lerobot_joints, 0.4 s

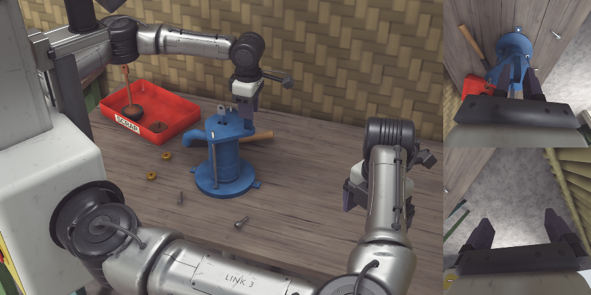R joints 104 70 -93 109 98 -98 39, 461 -401 357, 0 0 -100, 0 -100 0, 94. L joints 90 25 -92 80 90 -88 -5, 604 118 258, 0 0 -100, -87 -50 0, 26. Torso joints 306. Base. Camera -169 -809 1083, 47 63 -62, 79 -62 -4
{"right_j1.pos": 104.2, "right_j2.pos": 70.5, "right_j3.pos": -93.2, "right_j4.pos": 108.7, "right_j5.pos": 97.7, "right_j6.pos": -98.2, "right_j7.pos": 38.6, "right_grip.pos": 100, "left_j1.pos": 89.7, "left_j2.pos": 25.2, "left_j3.pos": -91.7, "left_j4.pos": 80.1, "left_j5.pos": 90.0, "left_j6.pos": -88.5, "left_j7.pos": -5.4, "left_grip.pos": 28, "t1.pos": 305.7, "forward.pos": 0.0, "left.pos": 0.0, "turn_left.pos": 0.0}

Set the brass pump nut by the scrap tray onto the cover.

{"right_j1.pos": 104.0, "right_j2.pos": 70.6, "right_j3.pos": -93.2, "right_j4.pos": 108.8, "right_j5.pos": 97.6, "right_j6.pos": -98.0, "right_j7.pos": 38.6, "right_grip.pos": 100, "left_j1.pos": 93.3, "left_j2.pos": 36.0, "left_j3.pos": -90.8, "left_j4.pos": 90.3, "left_j5.pos": 92.6, "left_j6.pos": -91.3, "left_j7.pos": 11.1, "left_grip.pos": 63, "t1.pos": 307.1, "forward.pos": -0.1, "left.pos": 0.0, "turn_left.pos": 0.0}
